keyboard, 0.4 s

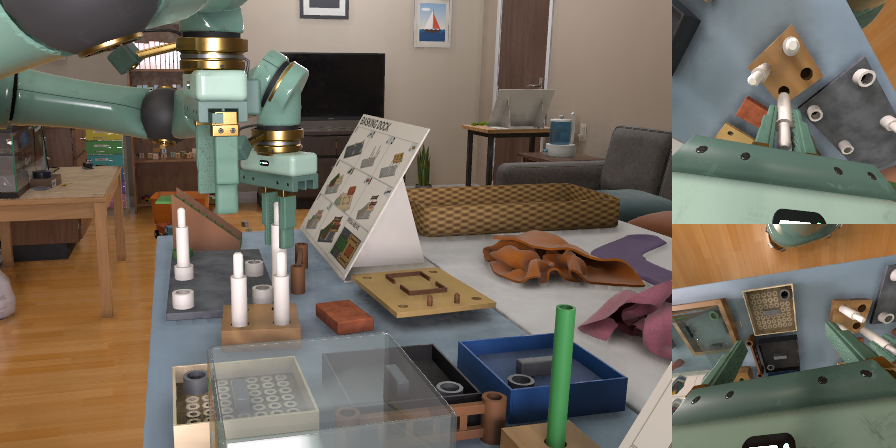R -122 120 707, 0 100 0, -32 0 95, 110. L -78 227 946, 0 100 0, -71 0 70, 20. Base. Camera 360, 0 21 98, 100 0 0

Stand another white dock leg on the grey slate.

L> a16 f4 w54 x19
